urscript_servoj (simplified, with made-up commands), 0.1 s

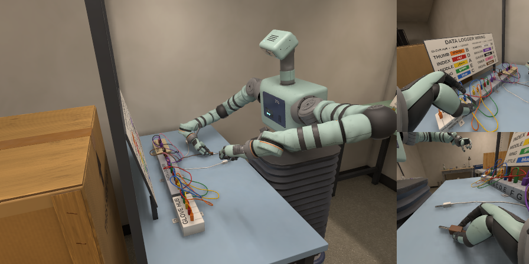R joints 28 50 -28 86 146 -105 2, 357 -215 832, -70 30 -64, 40 92 0, 3, tips 13 27 104, 13 48 105, 5 37 58. L joints 60 106 -63 125 147 -20 -1, 438 244 1057, 0 -64 -77, -94 25 -21, 16, tips 13 -19 105, 13 -60 105, 5 -36 62. Torso joints 248. Base. Camera 766 1024 1535, -25 -88 -40, -95 29 -5
right: servoj([0.4807, 0.8657, -0.4951, 1.5001, 2.5396, -1.8289, 0.0333])
right: rq_move(245)
right: set_thumb([0.013, 0.027, 0.104])
right: set_index([0.013, 0.048, 0.105])
right: set_middle([0.005, 0.037, 0.058])
left: servoj([1.0507, 1.8451, -1.0976, 2.1797, 2.5661, -0.3528, -0.0139])
left: rq_move(204)
left: set_thumb([0.013, -0.019, 0.105])
left: set_index([0.013, -0.060, 0.105])
left: set_middle([0.005, -0.036, 0.062])
set_torso([0.248])
set_base([0.000, 0.000, 0.0000])

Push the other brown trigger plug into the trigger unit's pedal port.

right: rq_move(255)
right: set_thumb([0.016, 0.049, 0.094])
right: set_index([0.018, 0.026, 0.094])
right: set_middle([0.005, 0.037, 0.055])
left: rq_move(203)
